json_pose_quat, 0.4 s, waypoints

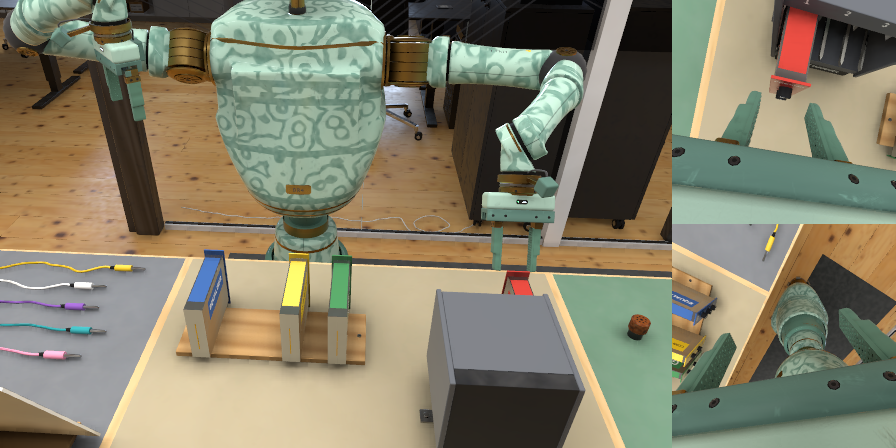R 298 -306 354, 0 -1 -100, -76 -64 0, 110. L 520 408 174, 51 0 -86, -1 -100 0, 48. Base. Camera 1268 129 757, -82 -3 -56, -4 100 1
{"right": {"position": [0.298, -0.306, 0.354], "rotation": [0.002, 0.907, -0.422, 0.003], "gripper": 0.110}, "left": {"position": [0.520, 0.408, 0.174], "rotation": [0.001, 0.965, -0.004, 0.262], "gripper": 0.048}, "base": [0.000, 0.000, 0.000]}

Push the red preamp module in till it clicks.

{"left": {"position": [0.519, 0.409, 0.173], "rotation": [0.002, 0.965, -0.007, 0.262], "gripper": 0.006}}
